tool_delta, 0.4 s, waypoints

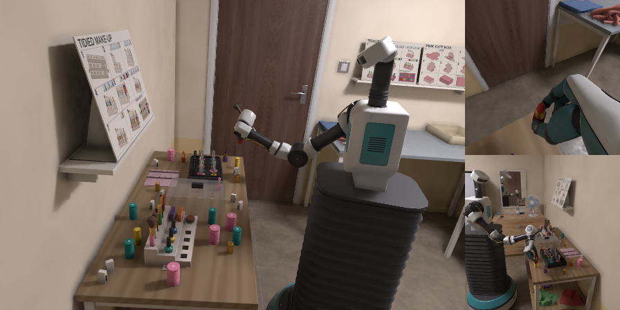R 95 611 1695, -41 84 36, 73 5 69, 6, tips 15 32 124, 15 62 126, 6 44 67, -10 40 59, -21 39 54. Base. Camera 751, 3 39 92, 100 -8 0

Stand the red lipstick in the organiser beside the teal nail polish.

R485502479505504501494t500508498i501491498m500500496r500501498l500501498 B500500500
